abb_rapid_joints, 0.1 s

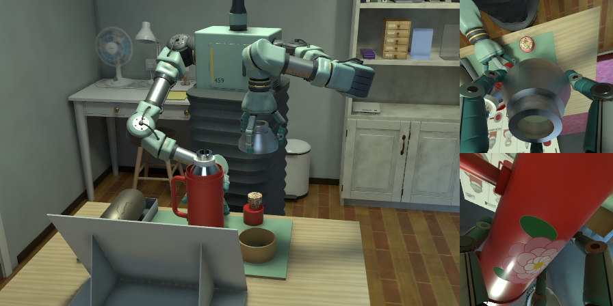R joints 56 8 -116 96 -12 -101 53, 519 97 125, 93 36 0, -36 93 0, 107, tips 0 -81 144, 37 35 147, -38 35 148. L joints 88 44 -73 109 -135 133 132, 468 218 303, 0 0 -100, -44 90 0, 103, tips 0 59 147, 52 -30 147, -52 -30 147. Torso joints 440. Base. Camera 1710 600 778, -87 -33 -36, -35 94 -1
T_ROB_R: MoveAbsJ [55.9,7.6,-116.1,95.8,-11.7,-100.8,53.1], vmax, fine, tool0;
T_ROB_R: g_MoveTo 106.7;
T_ROB_R: Set_thumb [0.0,-80.8,144.3];
T_ROB_R: Set_index [36.8,35.3,146.7];
T_ROB_R: Set_middle [-38.4,35.3,148.5];
T_ROB_L: MoveAbsJ [88.4,43.6,-73.0,108.9,-135.3,133.1,132.4], vmax, fine, tool0;
T_ROB_L: g_MoveTo 103.4;
T_ROB_L: Set_thumb [0.0,58.8,146.7];
T_ROB_L: Set_index [52.1,-30.0,146.8];
T_ROB_L: Set_middle [-52.4,-29.5,146.9];
Set_torso [440.0];
Set_base [0.0,0.0,0.0];

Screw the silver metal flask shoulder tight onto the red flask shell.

T_ROB_R: MoveAbsJ [55.8,7.6,-116.0,95.9,-11.5,-100.9,52.9], vmax, fine, tool0;
T_ROB_R: g_MoveTo 91.8;
T_ROB_R: Set_thumb [0.0,-31.9,147.3];
T_ROB_R: Set_index [8.8,-1.7,133.7];
T_ROB_R: Set_middle [-14.4,0.2,139.5];
T_ROB_L: MoveAbsJ [87.3,31.6,-71.4,100.3,-141.0,136.6,151.7], vmax, fine, tool0;
T_ROB_L: g_MoveTo 88.7;
T_ROB_L: Set_thumb [0.0,22.3,140.0];
T_ROB_L: Set_index [4.1,-1.0,131.8];
T_ROB_L: Set_middle [-4.4,-3.5,132.9];
Set_base [0.0,0.1,0.0];
